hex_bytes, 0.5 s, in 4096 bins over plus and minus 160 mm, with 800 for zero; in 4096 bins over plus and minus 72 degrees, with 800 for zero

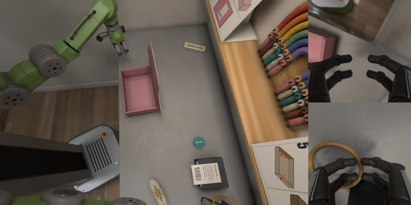R 223 770 -188, 2 100 4, -93 0 36, 7, tips 18 -13 130, 18 10 129, -18 10 130, -18 -11 131. L -198 680 562, 0 100 0, -46 0 89, 30, tips 19 23 130, 18 -23 130, -18 -23 130, -18 23 131. Base. Camera 799, -2 94 35, 100 2 0

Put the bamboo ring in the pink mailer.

71497D3E180E80293AFFF800800800800800800800800800800800800800800800800800800C36800800800800800800800800800800800800800800800
